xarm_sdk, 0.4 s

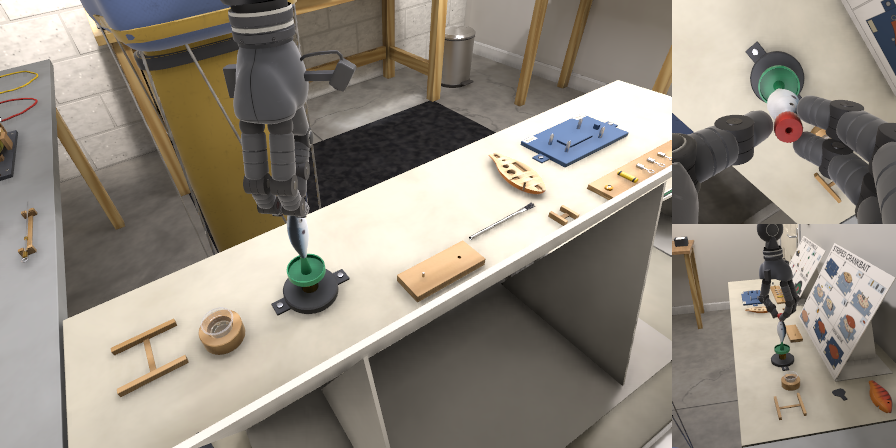R 650 -79 188, 6 -5 -100, 75 -65 8, 16, tips 0 -20 176, 15 19 178, -15 18 178. Base. Camera 1037 -197 484, -68 30 -66, 48 87 -10
arm.set_servo_cartesian([649.8, -78.7, 188.1, 175.4, 0.0, 49.2])
arm.set_gripper_position(89)
arm.move_thumb(0.0, -19.9, 176.2)
arm.move_index(15.2, 18.8, 177.5)
arm.move_middle(-15.2, 18.3, 178.1)
base.move(0.0, 0.0, 0.0)

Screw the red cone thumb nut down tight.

arm.set_servo_cartesian([650.4, -78.9, 188.2, 175.7, 0.0, 32.1])
arm.set_gripper_position(0)
arm.move_thumb(0.0, -11.7, 174.6)
arm.move_index(15.2, 12.4, 176.6)
arm.move_middle(-15.2, 11.4, 176.6)
base.move(0.0, 0.1, 0.0)
